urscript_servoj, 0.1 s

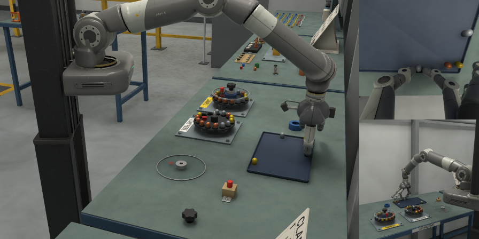R joints 6 68 -13 58 1 65 -108, 765 -140 40, 2 5 -100, 36 93 5, 17, tips 0 -21 176, 30 124 157, 0 19 178, -30 125 157. Torso joints 873. Base. Camera 316 -1314 666, 1 91 -41, 100 -2 0
servoj([0.1068, 1.1886, -0.2279, 1.0062, 0.0122, 1.1417, -1.8851])
rq_move(227)
set_thumb([0.000, -0.021, 0.176])
set_index([0.030, 0.124, 0.157])
set_middle([0.000, 0.019, 0.178])
set_ring([-0.030, 0.125, 0.157])
set_torso([0.873])
set_base([0.000, 0.000, 0.0000])

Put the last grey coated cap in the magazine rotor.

servoj([0.1106, 1.2063, -0.2238, 0.9984, 0.0162, 1.1271, -1.8819])
rq_move(255)
set_thumb([0.000, -0.018, 0.175])
set_index([0.030, 0.124, 0.158])
set_middle([0.000, 0.014, 0.177])
set_ring([-0.030, 0.125, 0.158])
set_base([0.000, 0.000, 0.0001])
